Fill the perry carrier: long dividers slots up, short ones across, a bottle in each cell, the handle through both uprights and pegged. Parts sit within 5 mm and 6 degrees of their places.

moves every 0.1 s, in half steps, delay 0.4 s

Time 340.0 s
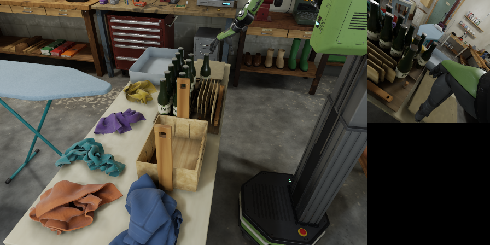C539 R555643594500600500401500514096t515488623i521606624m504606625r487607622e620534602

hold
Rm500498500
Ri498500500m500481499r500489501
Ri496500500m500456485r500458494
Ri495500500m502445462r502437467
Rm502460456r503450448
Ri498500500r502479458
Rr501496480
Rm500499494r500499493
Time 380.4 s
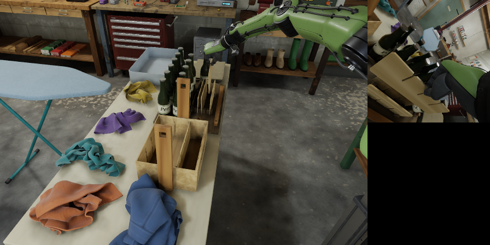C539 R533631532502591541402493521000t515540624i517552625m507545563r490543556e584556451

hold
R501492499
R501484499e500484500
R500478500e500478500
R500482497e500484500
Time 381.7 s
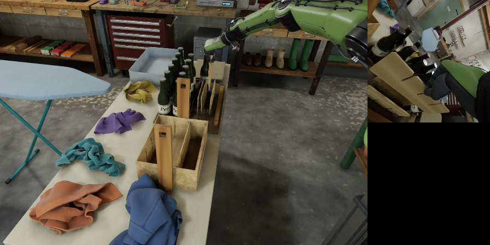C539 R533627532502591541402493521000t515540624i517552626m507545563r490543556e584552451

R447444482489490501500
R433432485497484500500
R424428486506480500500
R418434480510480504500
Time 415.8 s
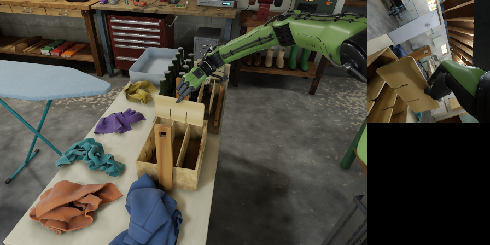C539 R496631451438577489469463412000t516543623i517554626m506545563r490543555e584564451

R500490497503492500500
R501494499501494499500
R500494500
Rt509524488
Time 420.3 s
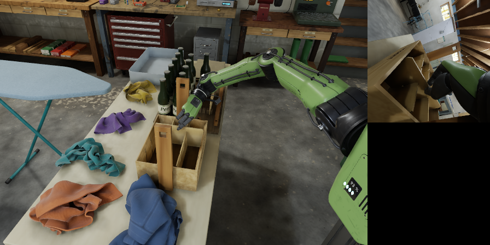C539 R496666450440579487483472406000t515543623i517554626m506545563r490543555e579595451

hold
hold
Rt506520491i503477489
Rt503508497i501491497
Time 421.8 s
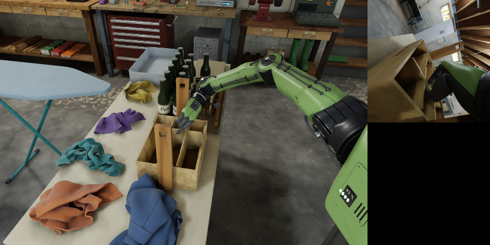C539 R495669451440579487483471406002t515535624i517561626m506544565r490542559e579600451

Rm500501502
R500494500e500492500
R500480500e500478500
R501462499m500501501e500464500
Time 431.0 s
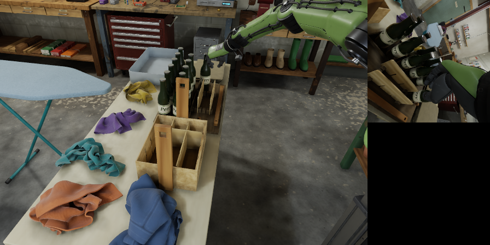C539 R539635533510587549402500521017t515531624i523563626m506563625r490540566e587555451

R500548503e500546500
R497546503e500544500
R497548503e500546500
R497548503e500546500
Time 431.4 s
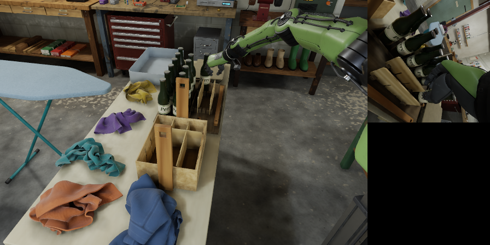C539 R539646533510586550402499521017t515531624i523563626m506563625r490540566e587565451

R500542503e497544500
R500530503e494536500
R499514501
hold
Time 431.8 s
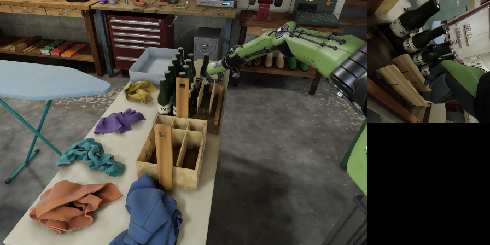C539 R539656533510586550402500521017t515531624i523563626m506563625r490540566e587575451

hold
hold
hold
hold
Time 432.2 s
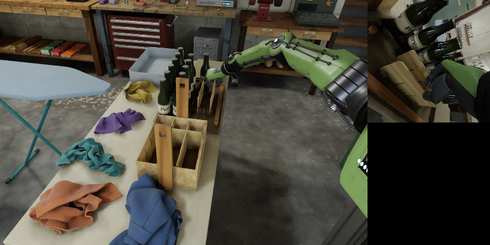C539 R539662533511587549402500521017t515531624i523563626m506563625r490540566e586582451

R500510500e500510500
R500522500e500524500
R500534500e500536500
R499532501e500534500
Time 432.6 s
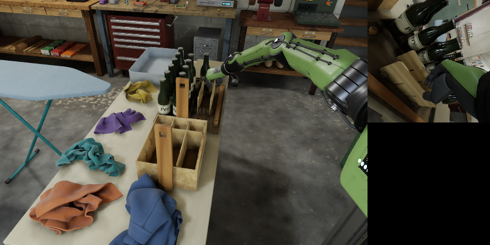C539 R539662533511587549402500521017t515531624i523563626m506563625r490540566e586582451

R500522500e500522500
hold
hold
hold
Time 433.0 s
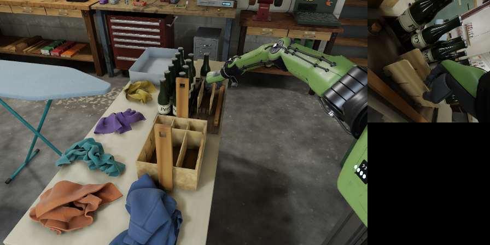C539 R539667533510587549402500521017t515531624i523563626m506563625r490540566e586586451

hold
Rt500501500i500498500m500499500
Rt500505500i500494500m500495500
hold
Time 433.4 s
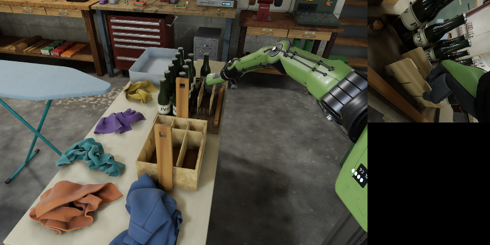C539 R539669533511587549402500521017t515531624i523563626m506563625r490540566e586589451

Rt500505500i500494500m500495500
Rt500505500i500494500m500495500
Rt500504500i500494500m500495500
Rt500505500i500495499m500494500
Rt500504499m500499499
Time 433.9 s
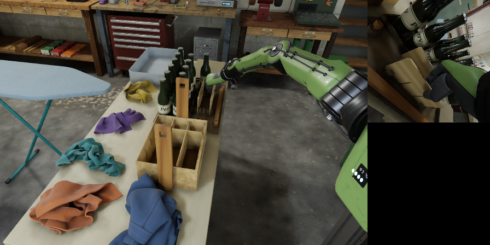C539 R539669533511587549402500521008t515535624i524557626m506558625r490540566e586589451

Rt501510496i499495497m500498497r500500497
R500500500t502515494i498493497m499496496
Rm499495497r500500497
Ri497491497m500494498r500500497
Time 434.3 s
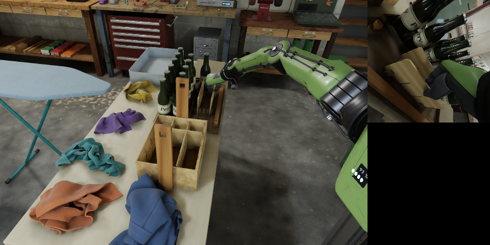C539 R539669533511587549402500521001t515537625i524553626m506553626r490540566e586589451

R500494500r500500497
R500482500r500500497e500484500
R500468500e500468500
R500454497r500501497e497456500
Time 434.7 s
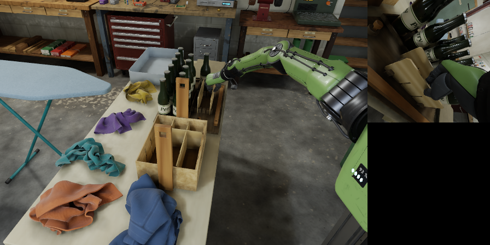C539 R539669533511587549402500521000t515539624i524554626m506554625r490540563e586589451

R501444496e494450500
R500444497e497450500
R503450497r500501498e497454500
R503452497e500454500
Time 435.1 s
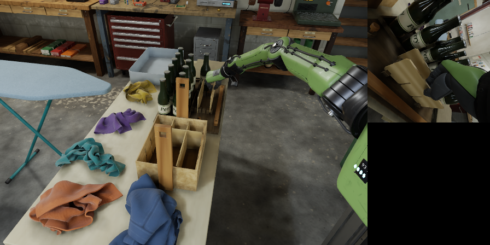C539 R539665534511587549402500521000t515539624i524553626m507553625r490540560e586586451

R503448497e497454500
R501450496e500454500
R501450496e500454500
R501454496e500456500
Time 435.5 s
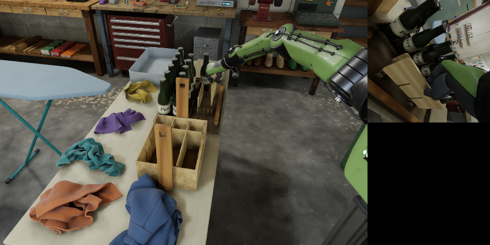C539 R539654534511587548402501520000t515539624i524553626m507553625r490542557e586575451

R501464496e506460500
R501480496e506476500
hold
hold
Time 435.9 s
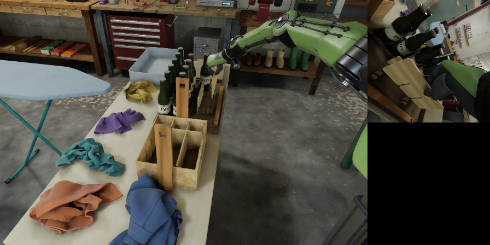C539 R539644534511587548402501520000t515539624i524553626m507553625r490542556e585565451

hold
hold
R497496500
R487484502501496499500
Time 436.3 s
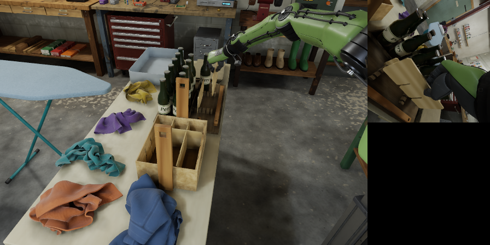C539 R539640533510587549402500521000t515539624i524553626m507553625r490542556e586560451

R476470506504490498500
R459452509505486497500
R451440510508482497500
R441428509508480497500
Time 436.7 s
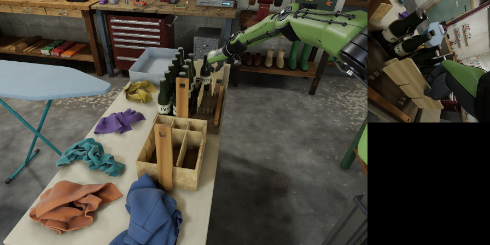C539 R538640533510587549402500521000t515539624i524553626m507553625r490542556e586560451

R435422506510480498500
R429422498511478499500
R426426490510478501500
R422436479504480504500
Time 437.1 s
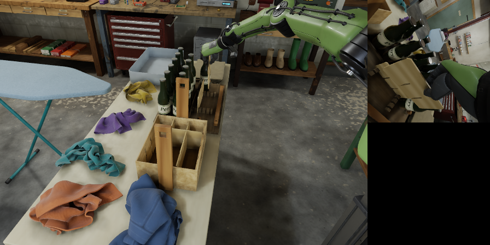C539 R530629535506584554400502509000t515539624i524553626m507553625r490542556e581556451

R420446466502480507500
R419460452496480510500
R420470442494480513500
R426482433491480513500
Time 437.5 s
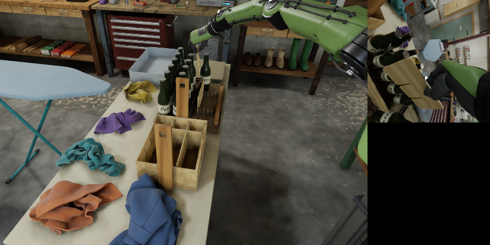C539 R514613534498580560400502494000t515539624i524553626m507554625r490542556e574551450

R429490426489480512500
R435496420488480511500
R442502415488478511500
R450508412489476509500
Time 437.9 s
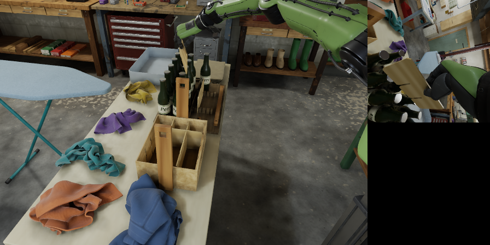C539 R497606524483581556402494480000t515539624i524553626m507553625r490542556e570546449

R458514406491474508500
R468520404492470503500
R478526402496468499500
R488532406498464496500
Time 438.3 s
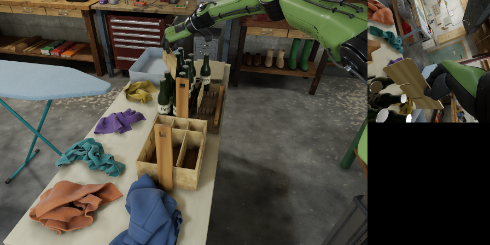C539 R483606506470584546407485466000t515539624i524553626m507554625r490542556e569543449

R498536409500464494500
R505540413501462496500
R511538416504462496500
R518540420504464496500
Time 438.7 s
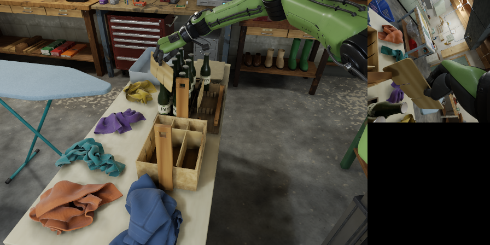C539 R477611486460585535417482448000t515539624i524553626m507554625r490542556e571544449

R520538421504464496500
R524538422504462496500
R527538422504462496500
R531536423503464497500
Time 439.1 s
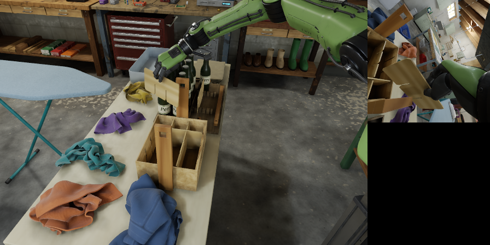C539 R478619467455586525433486427000t515539624i524553626m507554625r490542556e571545449

R533536425504464498500
R533532433503468500500
R531526442503472500500
R523518456500478500500
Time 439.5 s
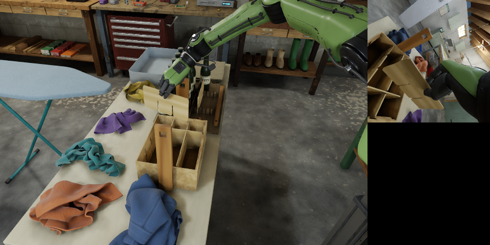C539 R483627451452587515455490411000t515539624i524553626m507554625r490542556e571546449

R518512468500484500500
R512508478500490500500
R506504487500494500500
R503500494
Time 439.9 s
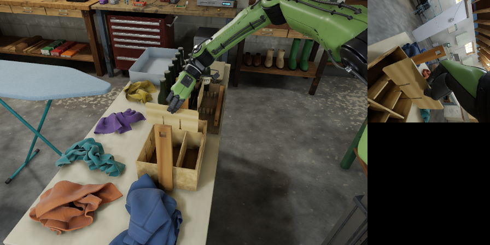C539 R490634437450586506476493403000t515539624i524553626m507554625r490542556e571547449

R501500499
hold
hold
R500504500
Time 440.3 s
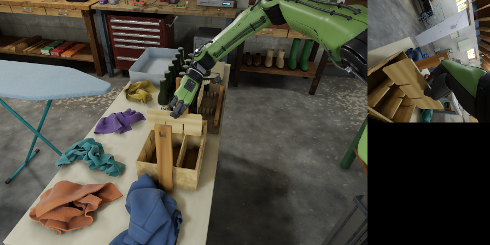C539 R492635433449586503482493402000t515539624i524553626m507554625r490542556e571547449

R500514500e499514499
R500526500e499524499
R499526499e499526499
R499516499e499516499
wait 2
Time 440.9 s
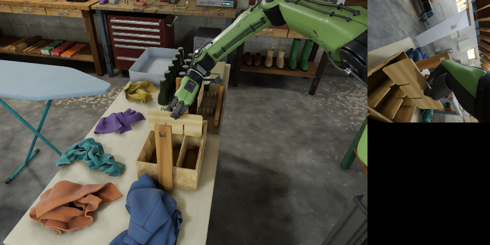C539 R492637433449586503482493402000t515539624i524553626m507554625r490542556e571548449

R500496497
hold
hold
hold
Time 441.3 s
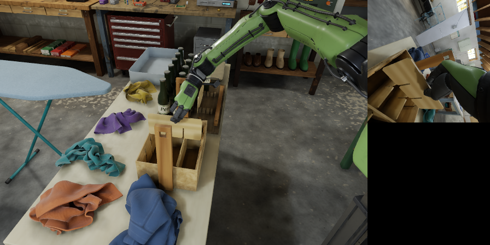C539 R492641433449586503482493402000t515539624i524553626m507554625r490542556e571552449

R501502499
R501516499e500518500
R501534499t503514495i499492497m499494497r500501500e500534500
R500548500e500544500
R497548500e500546500
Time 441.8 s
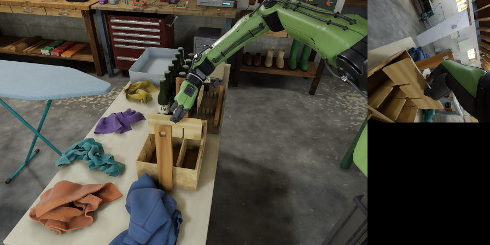C539 R492640433449586503482492402000t515539624i524553626m507554625r490542556e571552449

R497542500e499544499
R499528499e499532499
R500510500500498500500
hold
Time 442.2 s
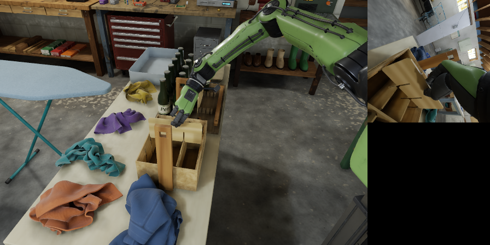C539 R492646433449586503482493402000t515539624i525553626m507554625r490543556e571557449

hold
hold
hold
R500504500
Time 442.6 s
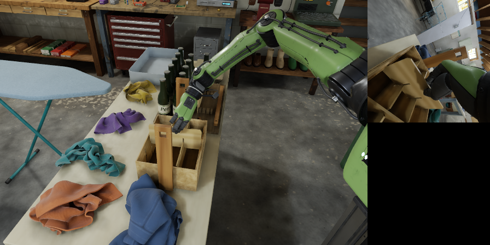C539 R492653433449586502482492402000t516539624i525552626m507554625r490543556e571564449

R499514499e500516500
R499530499e500532500
R499544499e501544501
R500554500e503550500
R500556500e503550500
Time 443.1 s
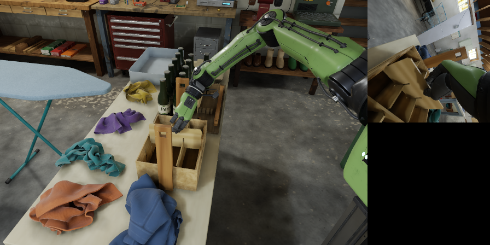C539 R492653433449586502483493402000t516539624i525553626m507554625r490543556e571564449

R499552499e501548501
R497542500e499544499
R497524500e497530500
hold
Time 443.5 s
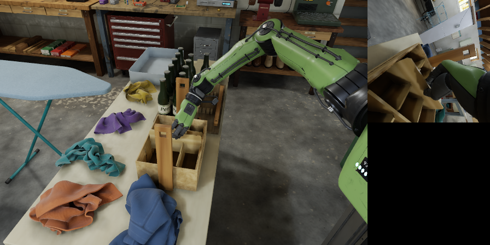C539 R492661433449586503483493402000t516539624i525553626m507554625r490543556e571572449

hold
hold
hold
hold
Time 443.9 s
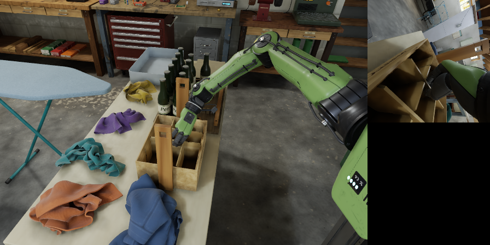C539 R492670433449586502483492402000t515539624i525552626m507553625r490543556e571581449

Rt502507498i498496499m499497499
Rt501500500i500499500m500499500
Rt500498500i500501500m500501500
Rt500497500i501503500m500503500
